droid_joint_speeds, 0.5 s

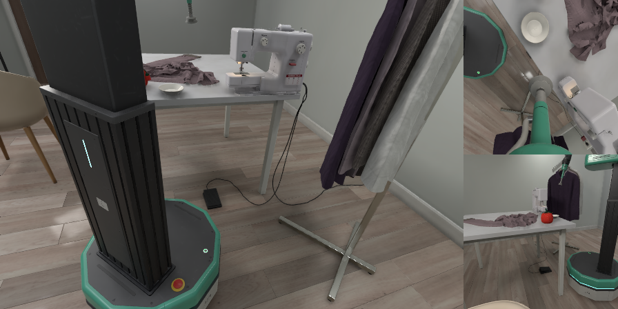R joints -16 6 30 129 -13 2 98, 372 90 1043, 23 6 -97, 90 36 24, 40. Torso joints 897. Camera -415 -547 1119, 74 40 -54, 51 -86 7

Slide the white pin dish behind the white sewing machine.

[-0.51, 0.07, 0.20, -0.32, -0.53, -0.02, -0.60, 0.00, 0.000]
